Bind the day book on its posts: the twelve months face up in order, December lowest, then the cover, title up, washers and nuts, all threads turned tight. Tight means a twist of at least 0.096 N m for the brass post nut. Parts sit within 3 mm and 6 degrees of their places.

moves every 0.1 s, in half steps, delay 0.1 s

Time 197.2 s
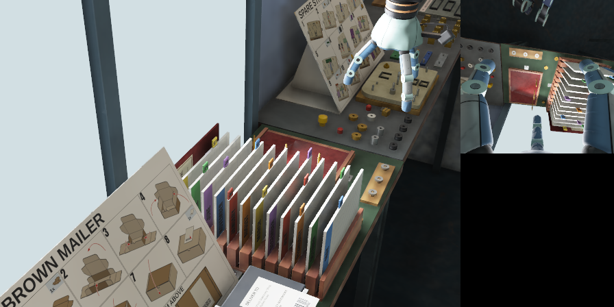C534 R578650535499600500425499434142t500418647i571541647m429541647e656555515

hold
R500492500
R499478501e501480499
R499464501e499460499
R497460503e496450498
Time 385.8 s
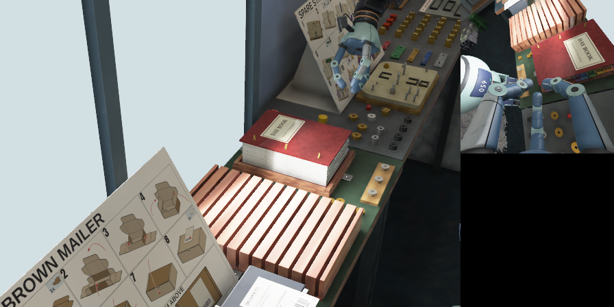C534 R569676586475566430466562571019t500483646i515509646m485509646e611583567

R515498481527474500500
R516502475527474500500
R517506474527474503500
R517510474527474503500
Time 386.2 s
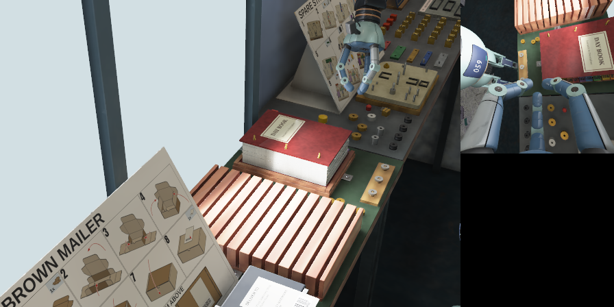C534 R573676582487580441451546574019t500483646i515509646m485509646e611574559

R517512474528476502500
R519512473528474502500
R519512473527474503500
R519512473527474503500
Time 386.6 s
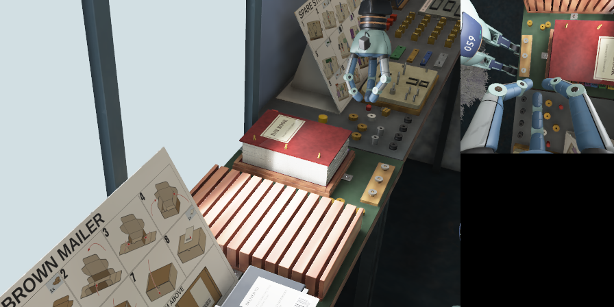C534 R578680576495590457436530571019t500483646i515509646m485509646e612566549

R519512473528474502500
R517512471528474502500
R517512471527476503500
R520512471527476503500
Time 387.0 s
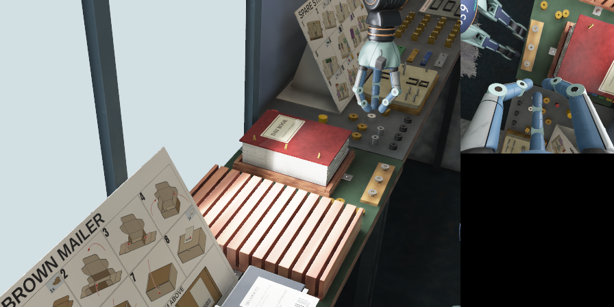C534 R582683571499597477423514562019t500483646i515509646m485509646e614559538

R520514471525474502500t500496500i503502500m497502500
R519526470525476502500
R520540469523480501500
R517550471513488502500
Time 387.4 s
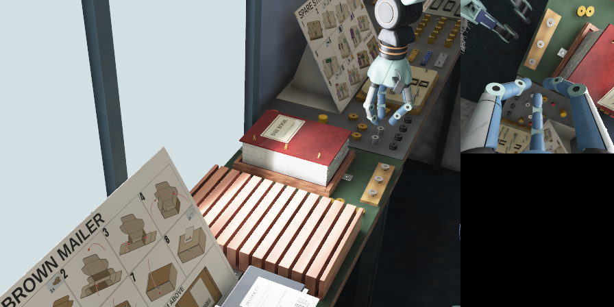C534 R586688565500600496412502548024t500480646i517510646m483510646e617554529

R513552478
R509542486501498499500
R506526492
R502512496
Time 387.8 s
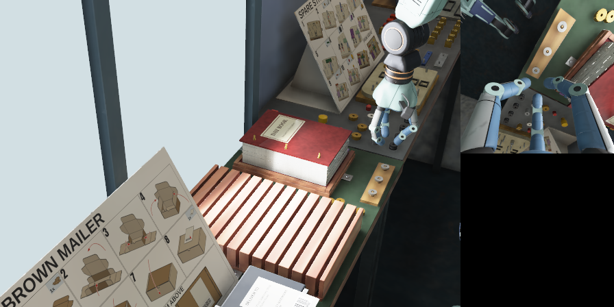C534 R589698561500600500410500544026t500479646i518511646m482511647e613556532

hold
R500500500
hold
R500502500
R503514497e500514500
R503528497e504530496
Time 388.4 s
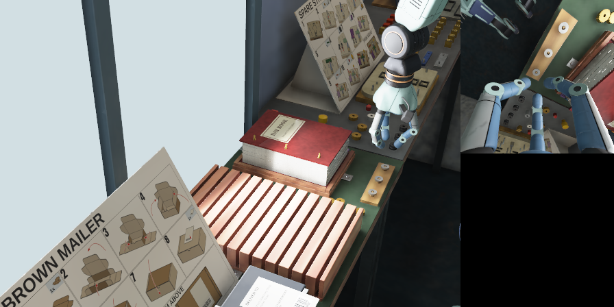C534 R589699560500600501411500545026t500479646i518511646m482511647e612557533

R503536497e508542491
R500528500e509538489
R496514504e507522493
hold
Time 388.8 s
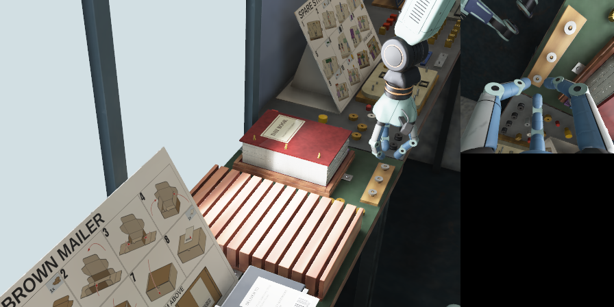C534 R590706560500600500411500545026t500479646i518511646m482511647e613565532

hold
hold
hold
hold
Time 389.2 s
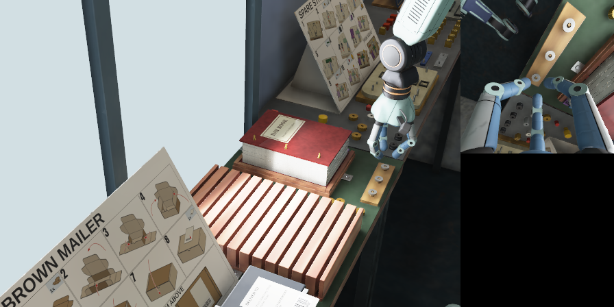C534 R589706560500600500411500545026t500479646i518511646m482511647e613565532

R501510501499502501500
R503520500
R504528502
R503530500500502500500
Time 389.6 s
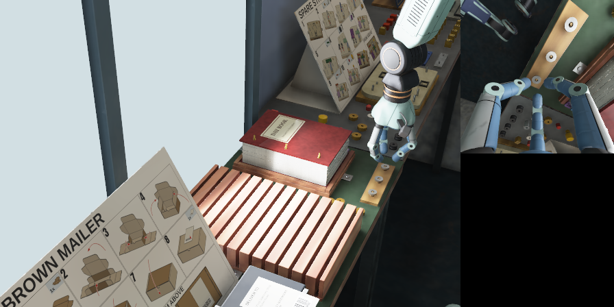C534 R589709561499600500411499545026t500479646i518511646m482511647e612567533

R501526501
R500522500
R500518500
R500516500t500504500i497498500m504497500
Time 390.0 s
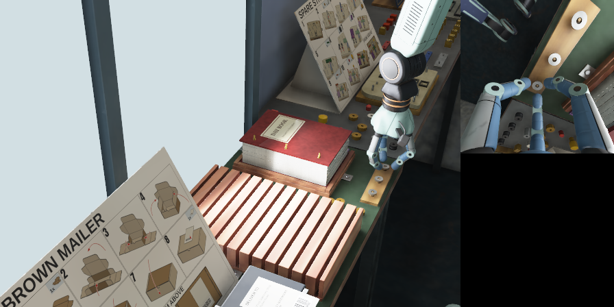C534 R590715561499600500411500546026t500479646i518511646m482511647e609570538

R500510500
Rt500504500m504497500
R501502499t500504500i497498500m504498500
Rt500504500i497498500m504498500
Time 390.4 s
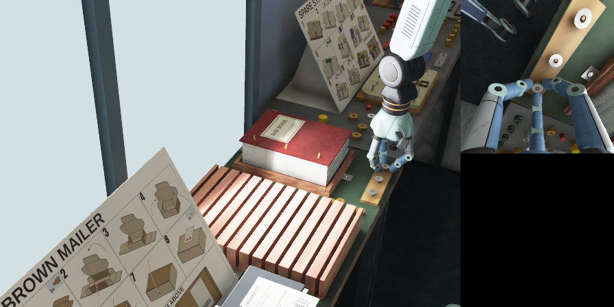C534 R590716561499600500411499546018t500483646i515509646m486508646e608572539

Rt500504500i497498500m504498500
Rt500501499i498498499m503498499
R500500500t500504497i493496496m506496496
R499490499t500507496i489494494m510494494
R500476500t500508496
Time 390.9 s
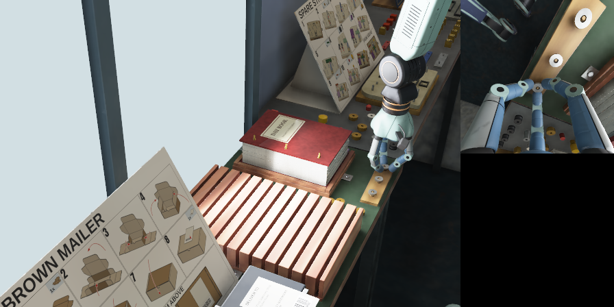C534 R590716561499600500411499546014t500485646i514508646m488507647e608571539

R500462500
R500452500m510496495
R500436500
R494422500
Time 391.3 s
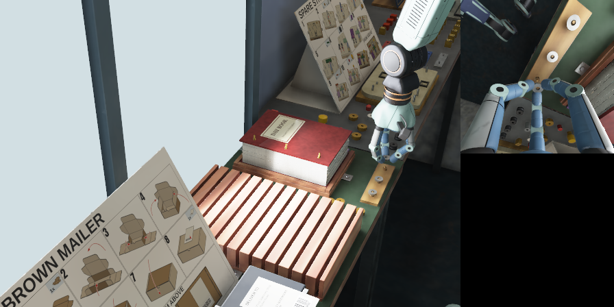C534 R590708561499600500411499546013t500486646i514508646m488506646e612567533

R470422502
R442436503
R413466505
R393490506
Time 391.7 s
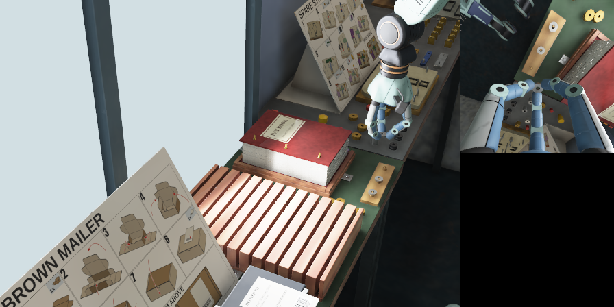C534 R583692561499600500411499546013t500486645i514508646m488506646e619560523

R391502506
R391502506
R391502506
R391502506
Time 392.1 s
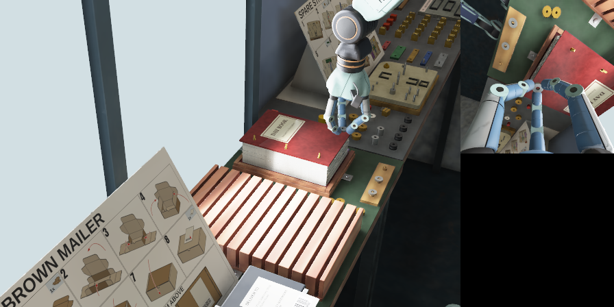C534 R560691562500600500411500546013t500486645i514508646m488506646e608566527

R391502506
R392502505t500506497i490493494m510497495
R395502505
R400502505
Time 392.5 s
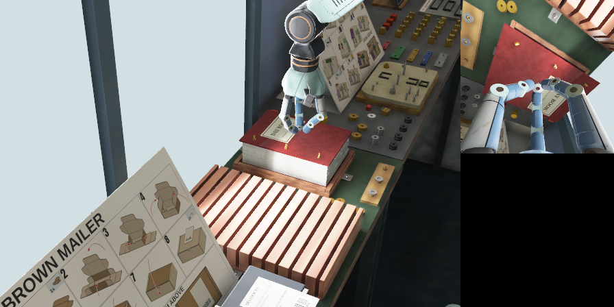C534 R535691563500600499411500546013t500486645i514508646m488506646e595575530

R416502505
R433502506
R453500504
R472500501
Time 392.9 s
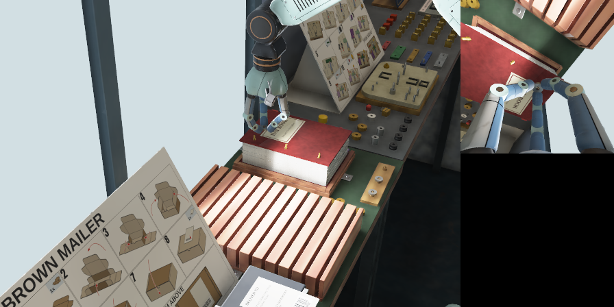C534 R517691564500600499411500546013t500486646i514507646m489507646e584585532

R487500501
hold
hold
R500500500
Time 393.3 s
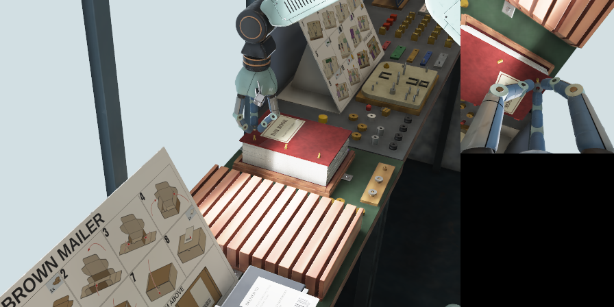C534 R513691564499600499411500546013t500486646i514507646m489507646e582587532

R500502500
R500510500
R500518503
R501520504
R501516501i489495494m509496495
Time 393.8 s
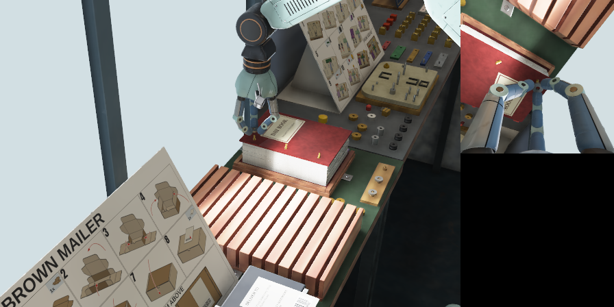C534 R513693565499600499411499546013t500486646i514507646m489507646e581588533

R501514501
R500512500
R500510500
R500508500t500505498i492496496m507497497
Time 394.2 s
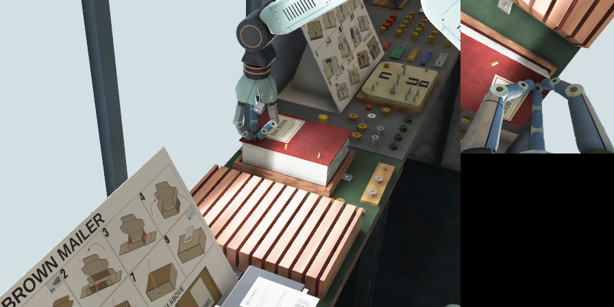C534 R513697565499600499411499546013t500486645i514508646m489506646e580590534

R500506500t500502499i497498499m502499499
R500504500t500499500i501500500m499501500
Rt500497500i503501500m497502500
Rt500497500i503502500
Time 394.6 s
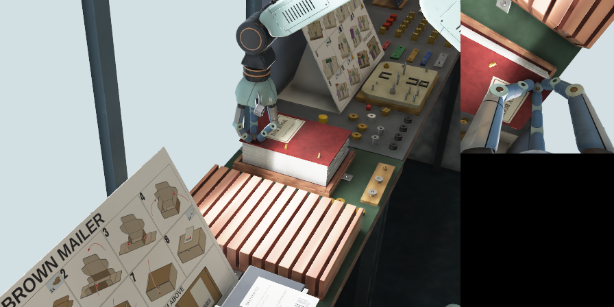C534 R513698565499600499411499546015t500485646i514508646m488507646e580590534

hold
Rt500498500
Rm499501500
Ri501501500
hold
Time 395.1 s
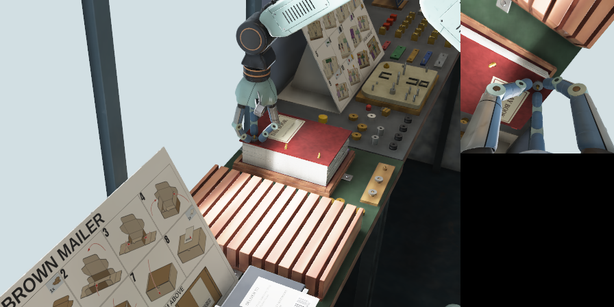C534 R513698565499600499411499546021t500481646i517510646m485509646e580590534

hold
R500486500i501500500
R503474500
R514470495i500500501m498501500
R532476491t500499501m497501501
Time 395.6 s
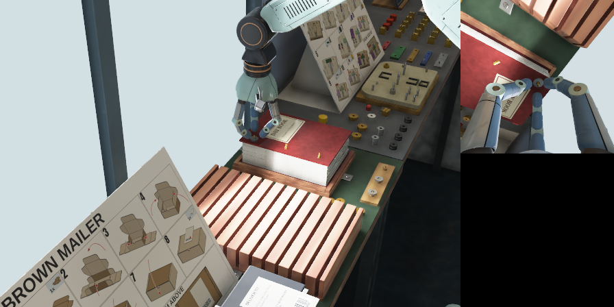C534 R513695565499600499411499546022t500481646i518510646m485509646e581589533

R558486487t500498501m497501501
R578496482m498501501
R594498476
R604498472
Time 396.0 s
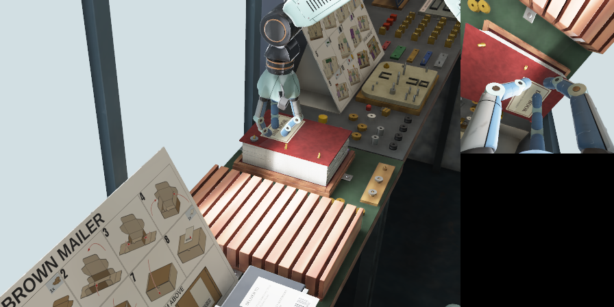C534 R527692561499600500411499546025t500480646i518510647m482510647e589580531

R608500474i501500500
R608500474
R608500474
R608500474
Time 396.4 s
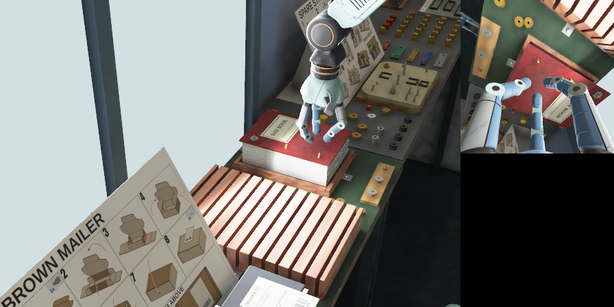C534 R551692556498600500411499546025t500479646i518510647m482510647e602568526

R608500474
R605502474
R598516475
R582534478
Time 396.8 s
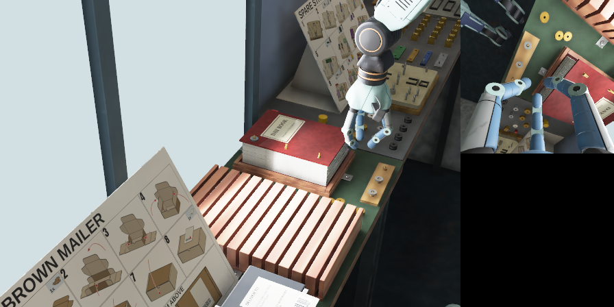C534 R574693550498600500411499546025t500479646i519510647m482510647e616561521

R548550487
R516556497
R503546500
R500530500
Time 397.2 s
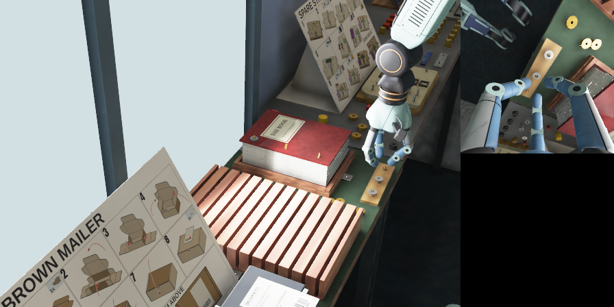C534 R583704548499600500411499546025t500479647i519510647m482510647e614562524

R500514500
R500504500
hold
hold
R501510501
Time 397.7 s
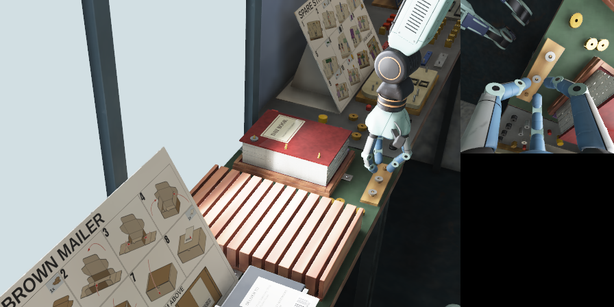C534 R583707548499600500411499546025t500479647i519510647m482510647e611564527

R501520501
R500526503
R500528503
R501526501
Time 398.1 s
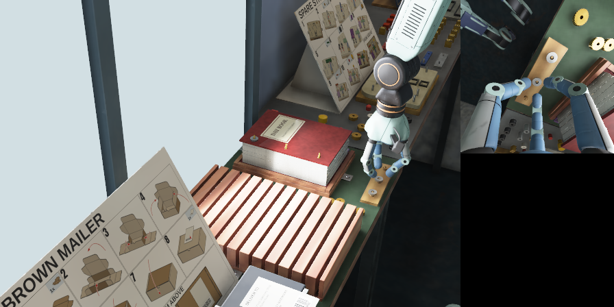C534 R584711548499600500411499546025t500479647i519510647m482510647e608567529

R501522501
R501518499
R500514500t500505500i495498500m505498500
R500510500
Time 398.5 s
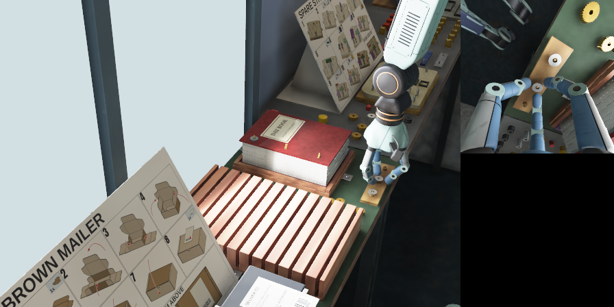C534 R584716548499600500411499546025t500479647i518510647m482510647e604570533

Rt500505500i495498500m505497500
Rt500499500i495497500m504497500
Ri495497500m502499500
Rt500504499i496498498m503498498
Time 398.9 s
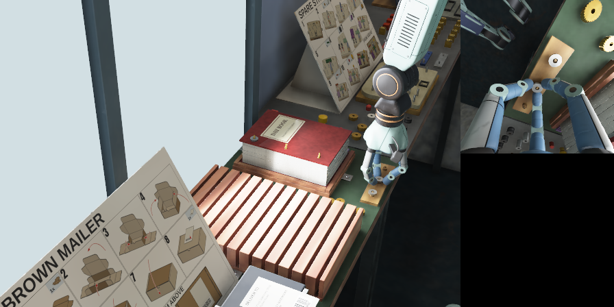C534 R584716548499600500411499546016t500483647i514508647m486507647e604571533

Rt500508497i493496496m508496496
Rt500511496i490494494m511494494
R500500500t500509496i490494494m511494494
R500490500
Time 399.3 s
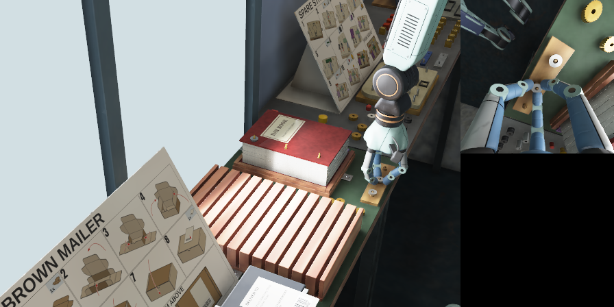C534 R584716548499600500411499546013t500485646i512508646m488507646e604571533

R500476500
R500462500
R500450500
R500434500
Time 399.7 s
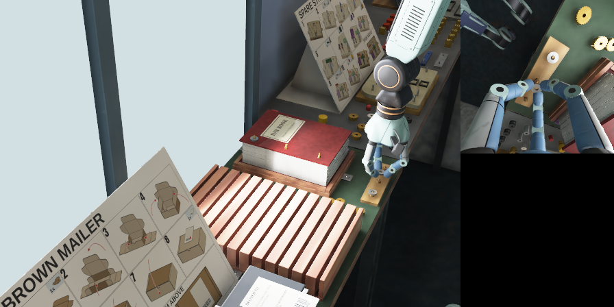C534 R584710548499600500411499546012t500484646i511508646m489508646e607567530

R496420501i492493495m508492495
R469424504
R437438507
R410466513
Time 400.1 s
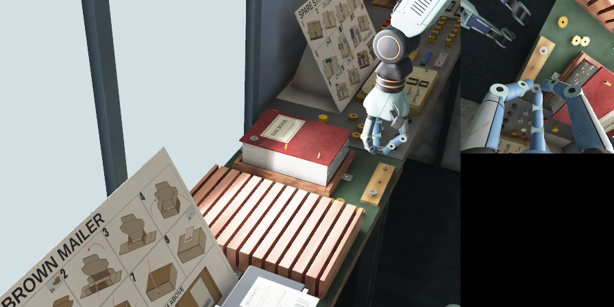C534 R579694549499600500411499546013t500484646i511507646m488507646e618560520

R396492515
R391502516
R388502516
R394502513
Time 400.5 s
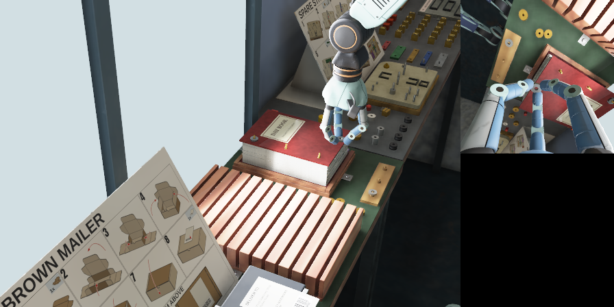C534 R556691552500600499411500546013t500484647i511507646m488507646e609564523

R400504514
R414502512
R431502510
R453502507
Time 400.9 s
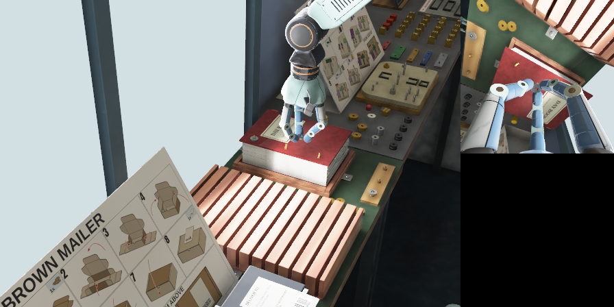C534 R536691554500600499411500546013t500484647i511507646m488507646e597572526

R471500504t500510496i493494496
R489500502
R497500500
hold
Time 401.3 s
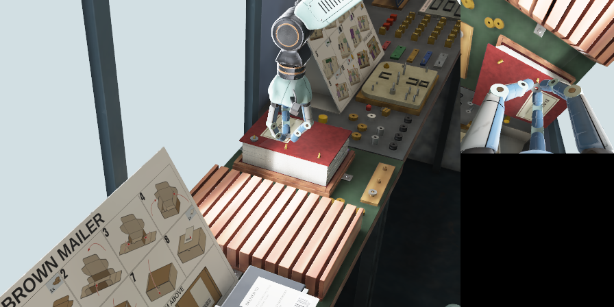C534 R530692555499600499411500546013t500484647i511507646m488507646e593575527

R500500500
R500502500
R500510503
R500518503
R497520503
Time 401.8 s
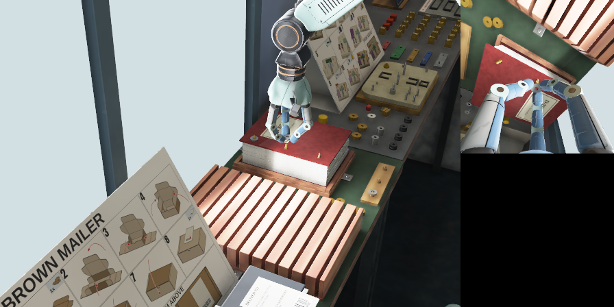C534 R530693556499600499411500546013t500484647i511507646m488507646e592576528

R497516503
R499514501
R500512500
R500510500
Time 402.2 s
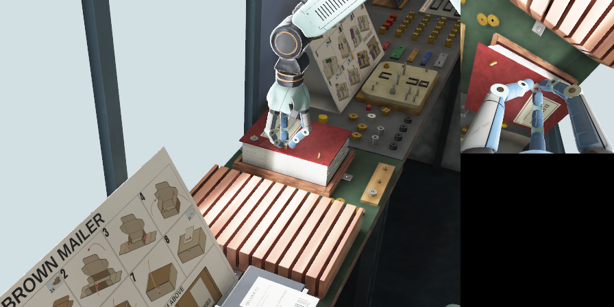C534 R530697556499600499411500546013t500484647i511507646m488507646e590578529

R500508500t500508496i495495497m506495496
R500506500t500503499i498498499m502498499
Rt500499500i501501500m499501500
Rt500496500i503502500m497501500
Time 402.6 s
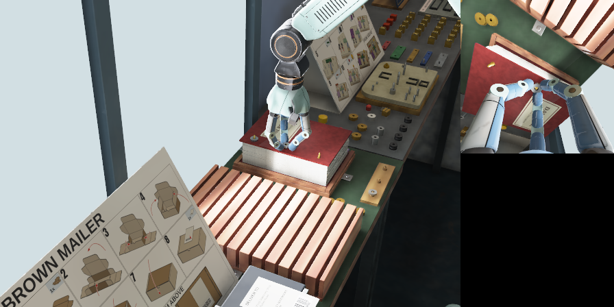C534 R530698556499600499411500546014t500484647i512508646m488508646e590578529

Rt500494500i504502500m496502500
hold
hold
Rt500497501
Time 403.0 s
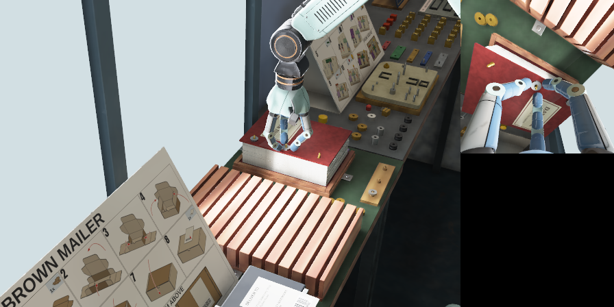C534 R530698556499600499411500546022t500480646i516510646m484510646e589578529

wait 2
R500490500t500497501
R501476499
R510470496t500500501i501500500m499500500
R523474490t500502499
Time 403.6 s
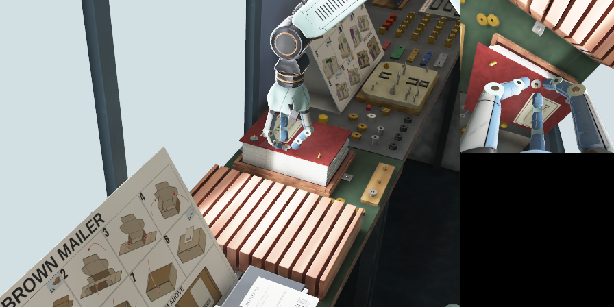C534 R530695556499600499411499546025t500477647i516510646m484510646e591577528

R542484481t500502499i502500500m499500500
R561496473m499500500
R577500467
R589500462
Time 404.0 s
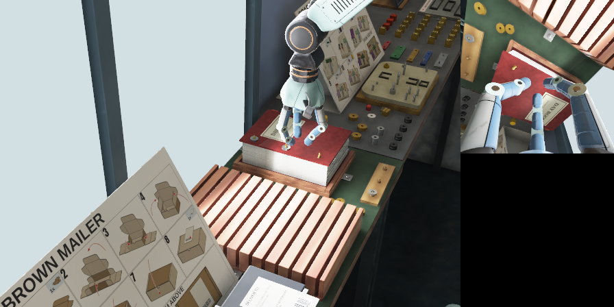C534 R539692552499600500411499546025t500479646i518510646m483510646e598571525

R593500460
R595500459
R595500459
R592504462
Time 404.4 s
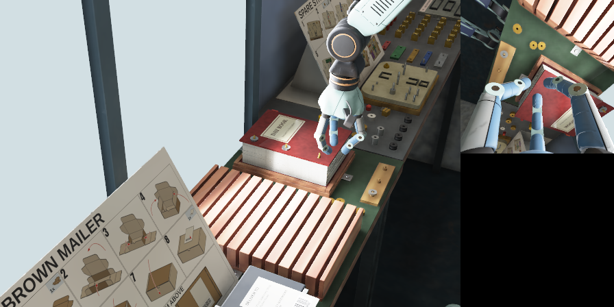C534 R559692543499600500411499546025t500479646i518510646m482510646e610563520

R577522467
R560540474
R533552486
R510552496
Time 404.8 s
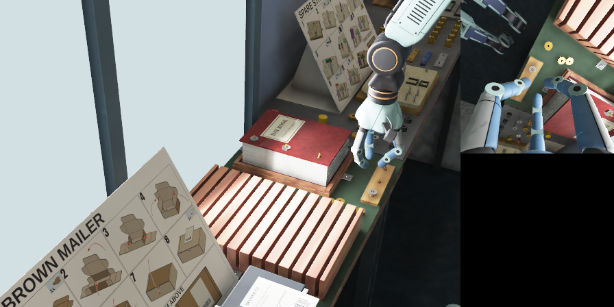C534 R576697536499600500411499546025t500479646i518510646m482510646e616560517

R500542500
R497526500
R500512500
hold
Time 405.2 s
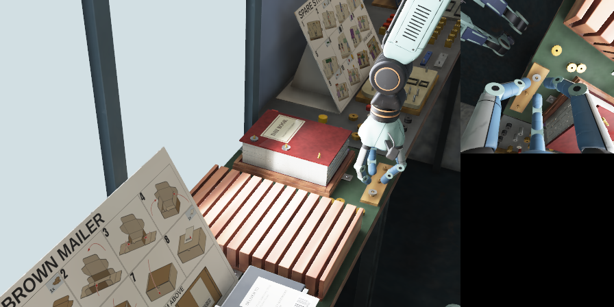C534 R578706535499600500411500546025t500479646i518510646m482510646e609564522

hold
hold
R500510500
R501520501
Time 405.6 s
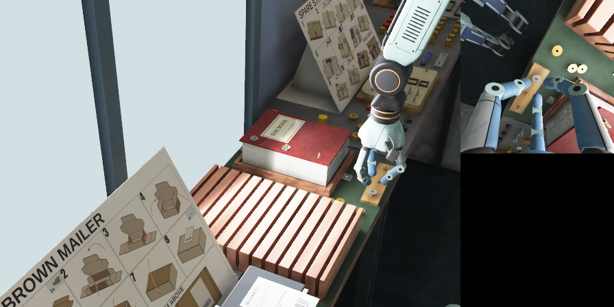C534 R578707536499600500411499546025t500479646i518510646m482510646e608564522

R501526501
R501528501
R501524501
R500520500
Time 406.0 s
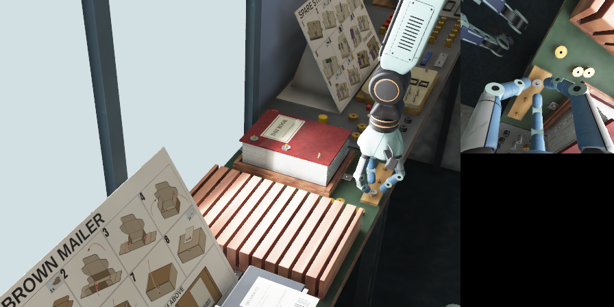C534 R578713536499600500411500546025t500479646i518510646m482510646e604567525

R500518500
R500516500t500505500i496498500m504498500
R500510500
Rt500505500
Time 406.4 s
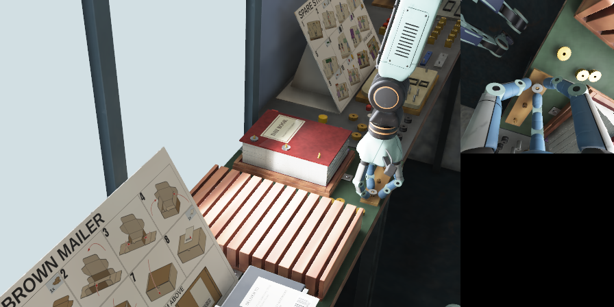C534 R578716536499600500411500546022t500481646i517509646m484509646e600570527

Rt500499500i496498500m504498500
Rt500499500i496498500m504498500
Rt500501500i499500500m500499500
Rt500505499i496498498m504498498
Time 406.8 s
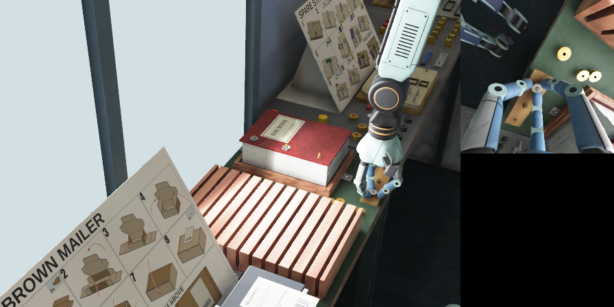C534 R578716536499600500411499546017t500482647i514508647m487508647e600570527

Rt500508497i492496496m508496496
Rt500509496i489494494m510494494
R500490500m510494494
R500478500
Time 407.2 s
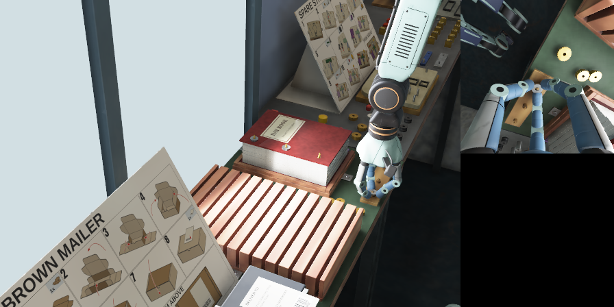C534 R578716536499600500411500546013t500485646i513507646m487507646e600570527

R500468500
R500460500
R500446500
R499434501
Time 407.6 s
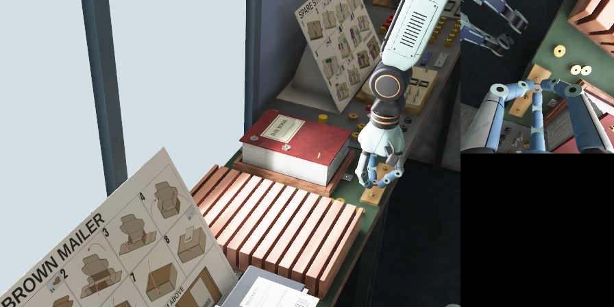C534 R578708536499600500411499546013t500485646i513507646m487507646e606566523

R488424505
R472424511
R443450521
R419482529
